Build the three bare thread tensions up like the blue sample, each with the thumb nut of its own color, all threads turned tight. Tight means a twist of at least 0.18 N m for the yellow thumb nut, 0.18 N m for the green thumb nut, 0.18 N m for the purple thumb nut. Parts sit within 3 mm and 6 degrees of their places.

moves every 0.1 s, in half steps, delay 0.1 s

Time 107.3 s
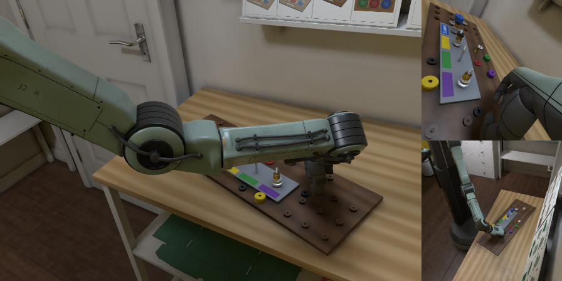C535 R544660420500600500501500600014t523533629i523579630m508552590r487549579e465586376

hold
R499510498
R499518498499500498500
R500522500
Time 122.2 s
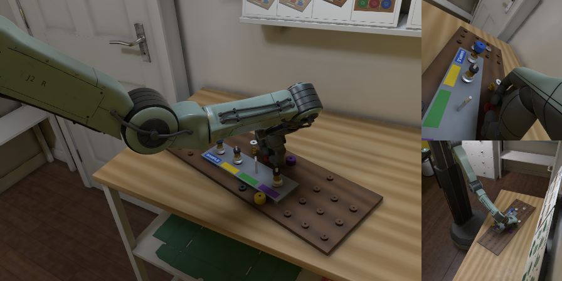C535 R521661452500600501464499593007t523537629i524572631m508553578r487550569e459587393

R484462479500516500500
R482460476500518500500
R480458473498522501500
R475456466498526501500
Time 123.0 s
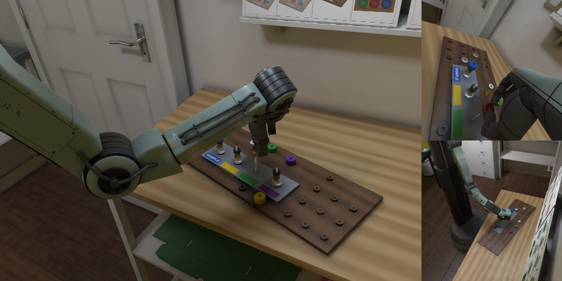C535 R513643440501600501497499600007t523537629i524572631m508553578r487550569e438604381

R496504493
R499508498
hold
hold
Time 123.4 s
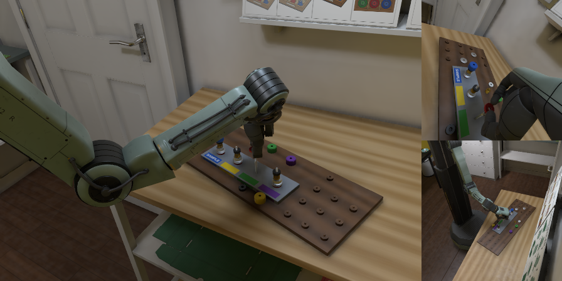C535 R512644439501600500501500600007t523537629i524572631m508553578r487550569e437605380

R503508501
R506516501501500502500
R506520501
R503520501
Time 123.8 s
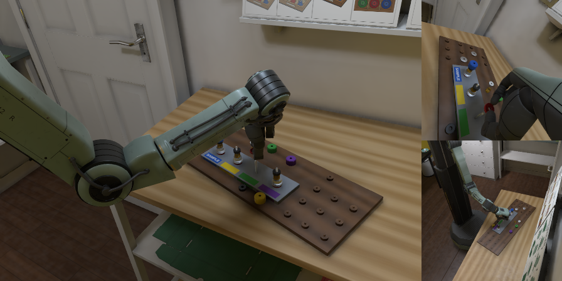C535 R512645439500600500501500600007t523537629i524572631m508553578r487550569e437605380

R500518500
R498514501
R498514501
R500518500
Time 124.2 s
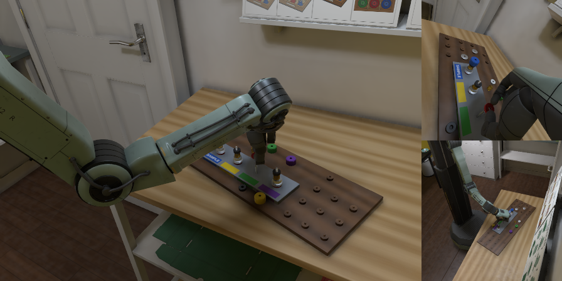C535 R512649439500600501501499600007t523537629i524572631m508553578r487550569e437605380

R500528500
R500536500
R500544500
R499544503
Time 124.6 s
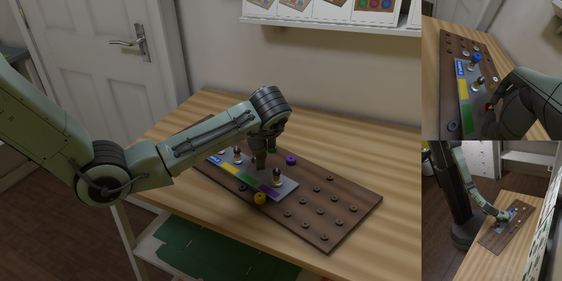C535 R512654439500600501501499600007t523537629i524572630m508553578r487550569e437605380

R500532500
R497520499t500503499i500497499
R500510500t500501500i500499500
Rt500499500i500501500
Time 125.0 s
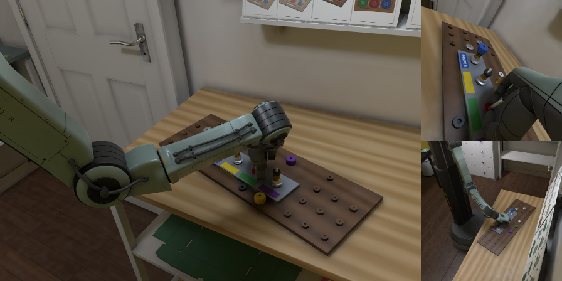C535 R512662439500600501501499600007t522537629i524572630m508553578r487550569e436605380

hold
Rt500499500i500502500
Rt500496500i499506500m500499505r500499505
Rt500494500i499508500m500499508r500499507
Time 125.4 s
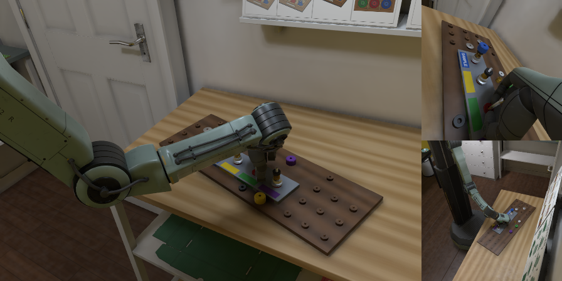C535 R513662439500600501501499600008t522536629i524573630m508553578r487550569e436605380

Rt500496500m500499508r500499507
Rt500499500m500500506r500499505
hold
Rr500500502
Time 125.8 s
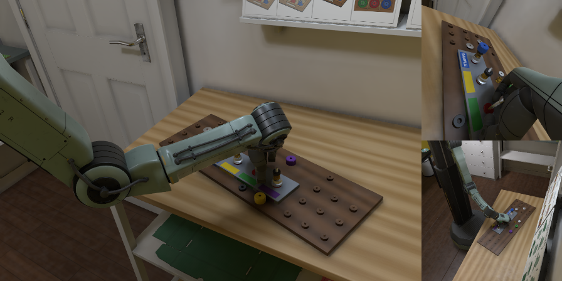C535 R513662439500600501501499600016t522531629i523581630m508552587r487549578e436605380

Rm500500501
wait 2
R500492500t500497500i499503500
R500480500
R500462500t500498500
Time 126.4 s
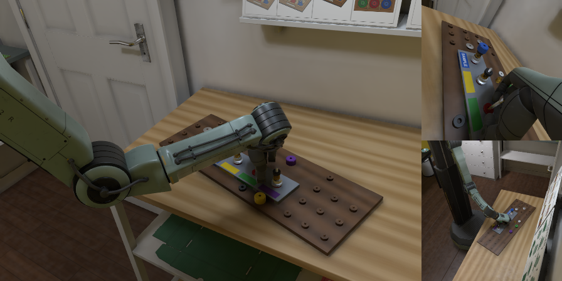C535 R513662439500600501501499600017t522531629i523581631m508552589r487549579e436605380

R498446501i500501500
R496438508
R489438517
R479450538
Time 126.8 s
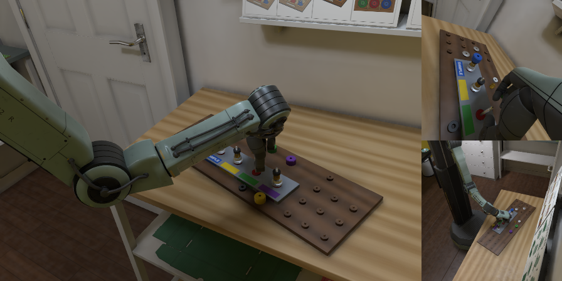C535 R512651440500600501501499600020t522529629i523584631m508552589r487549579e437605380

R468466557500502500500
R457484576
R449496586
R448500592
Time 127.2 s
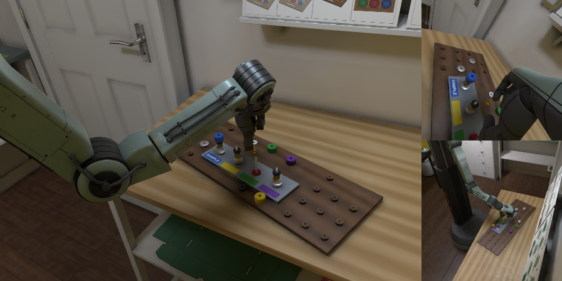C535 R506643451500600500502500600020t522529629i523584631m508552589r487549579e434605385

R448500592500502500500
R448504592
R446512593503502501500
R446528593503502501500
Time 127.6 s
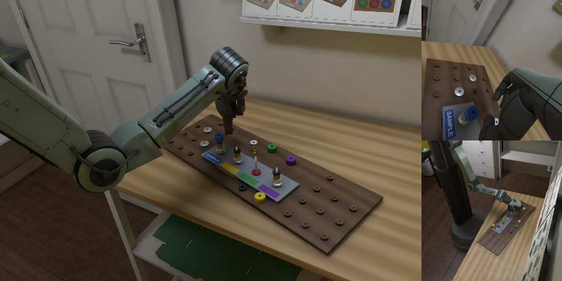C535 R494643471500600499503501600020t522529629i523584631m508552589r487549579e430605392

R449546589
R453558581
R460562570502502499500
R474548548
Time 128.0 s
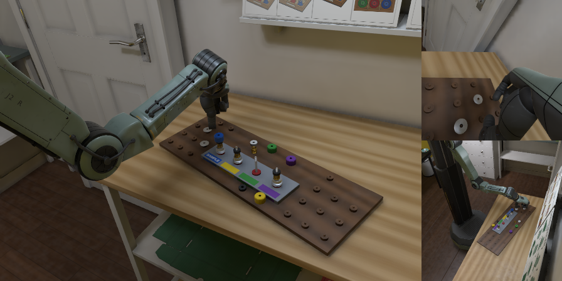C535 R483652491500600500504500600020t522529629i523584631m508552589r487549579e427604399

R485528529
R493512512
hold
hold
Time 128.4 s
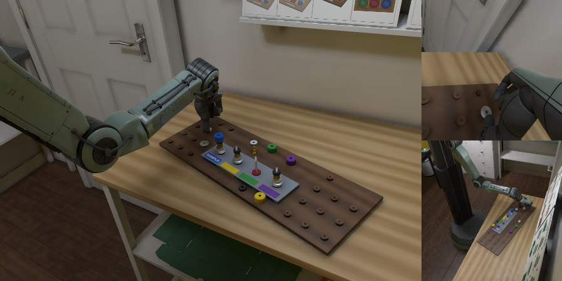C535 R478660499500600500505500600020t522529629i523584631m508552589r487549579e426603403

hold
R499506498
R499514498
R499518498
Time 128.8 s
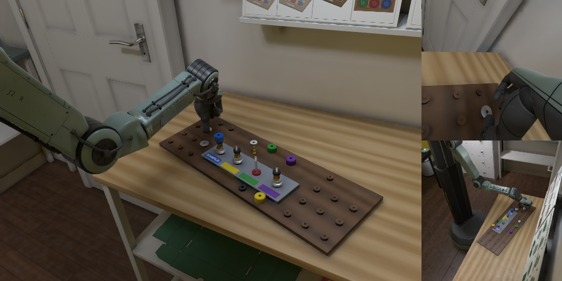C535 R478660498500600500505500600020t522529629i523584631m508552589r487549579e426603402

R500516500
R500514500
R500510500
hold
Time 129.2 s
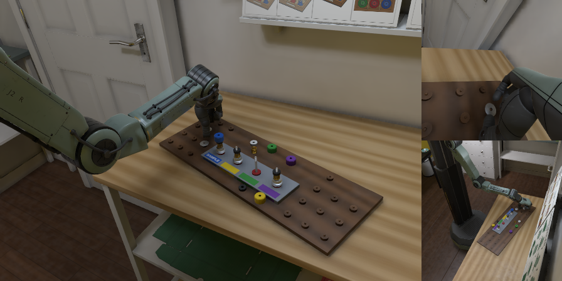C535 R478664498500600500505500600020t522529629i523584631m508552589r487549579e426603402

hold
Rt500502500i500498500
Rt500505500i501495500
Ri501495500
Ri501495500
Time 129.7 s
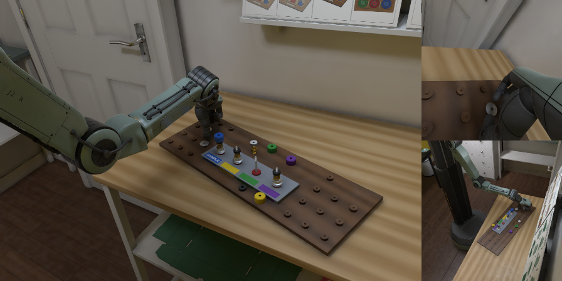C535 R478664498500600500505500600015t522532629i523581631m508552589r487549579e426603402

Ri500495500
Rt500501500i500495500
Rt500502500i500495500
Rt500499499i500499499
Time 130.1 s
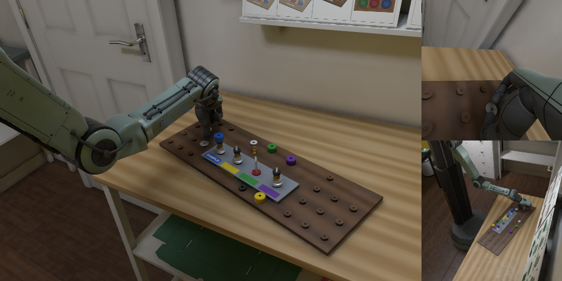C535 R478664498500600500505500600011t522534629i523576631m508552589r487549579e426603402

Rt500502498i500498498m500500498r500500498
Ri500497498m500500496r500500496
Rt500503499
Rt500501500i500498500m500500496r500500497
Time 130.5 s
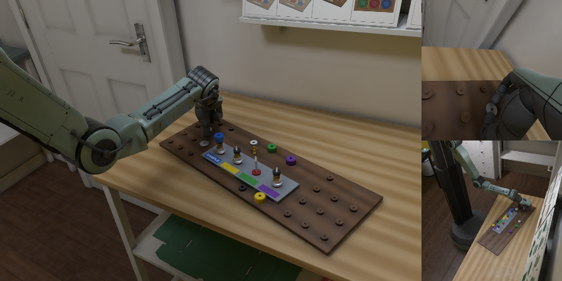C535 R478664498500600500505500600010t522534628i524575630m508552586r487549577e426603402

Rm500500496r500501497
hold
hold
R500496500
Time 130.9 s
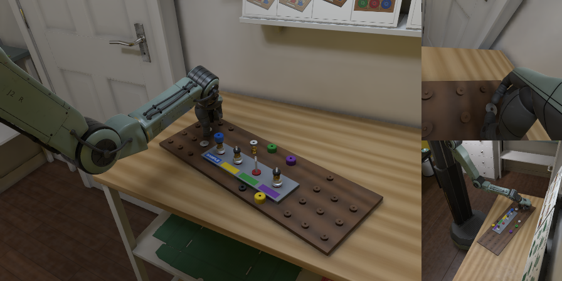C535 R478664498500600500505499600010t522534629i524575631m508552582r487550573e426603402

R502490499
R502478496
R504464492
R512452475500502500500
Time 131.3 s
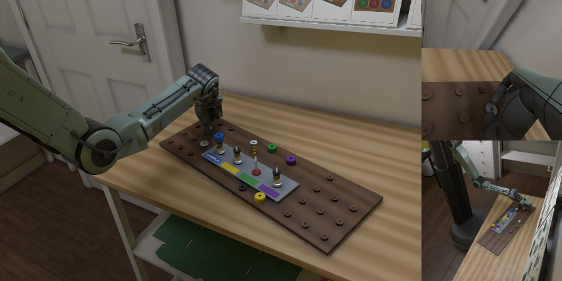C535 R478662498500600500505500600010t522534629i524575631m508552582r487550573e426604402

R525444455500506500500
R539444431499508503500
R548448413499510503500
R552458405498512501500t500502499i501496498
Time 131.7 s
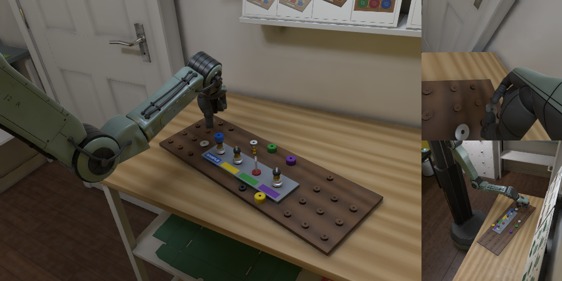C535 R483650489500600501509499600010t522534629i524575631m508552582r487550573e426605397

R553472403498512501500t500503499r500500499
R555484401498510501500i501495498m500501499r500500498
R555492401498510501500m500501498r500501498
R555498401498512501500m500501497r500501498
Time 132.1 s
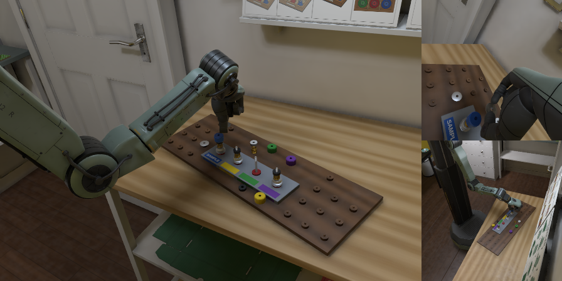C535 R495643468500600501517499599010t523535629i524575631m508553581r487550572e427607388

R555500401497512499500
R551502411497510499500r500500499
R543502424498508501500
R531500446500506500500
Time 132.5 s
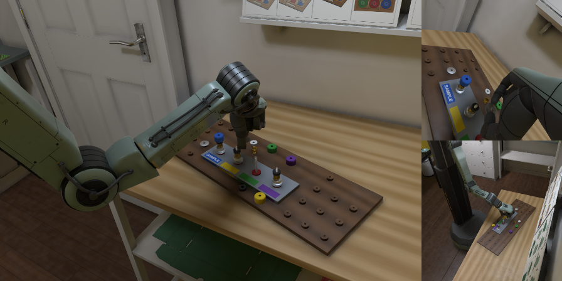C535 R507643447500600501525499597010t523535629i524575631m508554579r487551570e429608381

R518502466499504498500i501496498
R507506486t500502499m500500501r500500501
R502506496m500499502
R500504500r500499502
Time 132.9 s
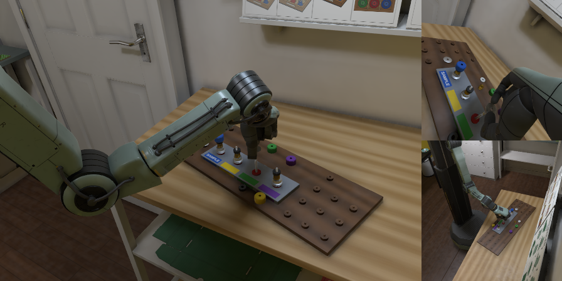C535 R512644438500600501528499596010t523535629i524575631m508554579r487551570e430608379

Ri500497499m500500502
hold
hold
R498508501
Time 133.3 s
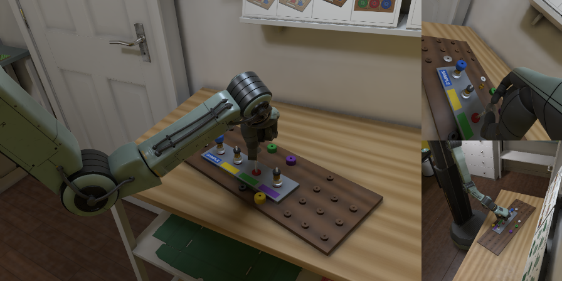C535 R512644438500600500528500596010t523535629i524575631m508553581r487550572e430608379

R497516502
R497520502
R498518501
R500516500
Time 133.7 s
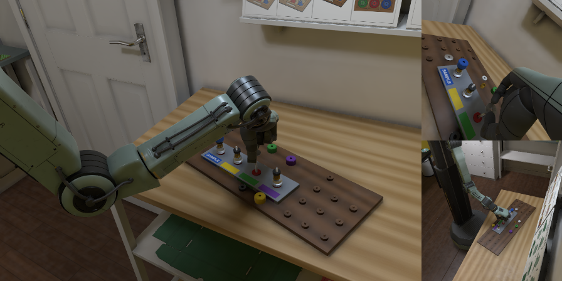C535 R511647439500600500528500596010t523535629i524575631m508553581r487550572e429609378

R500512500
R500512500
R500516500
R500526500
